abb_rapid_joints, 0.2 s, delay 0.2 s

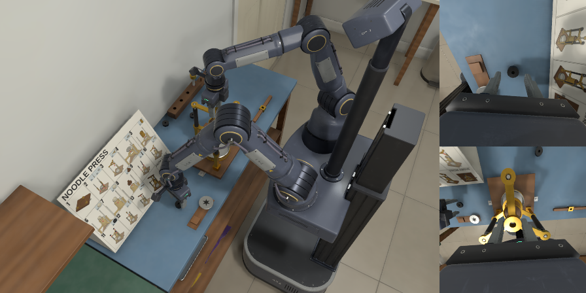R joints -55 41 -20 75 -3 78 39, 427 79 1066, 0 0 -100, 0 -100 0, 38. L joints -2 34 -31 103 -3 39 54, 431 364 847, 0 0 -100, 97 -26 0, 51. Torso joints 499. Base. Camera -28 857 2077, 29 -51 -81, -87 -48 -1
T_ROB_R: MoveAbsJ [-55.1,41.2,-19.8,74.5,-2.7,78.4,39.1], vmax, fine, tool0;
T_ROB_R: g_MoveTo 37.6;
T_ROB_L: MoveAbsJ [-1.8,33.8,-30.8,103.4,-3.0,38.6,53.8], vmax, fine, tool0;
T_ROB_L: g_MoveTo 51.3;
Set_torso [498.7];
Set_base [0.0,0.0,0.0];

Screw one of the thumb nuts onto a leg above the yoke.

T_ROB_R: MoveAbsJ [-55.0,41.4,-19.7,74.8,-2.7,78.2,39.1], vmax, fine, tool0;
T_ROB_R: g_MoveTo 27.6;
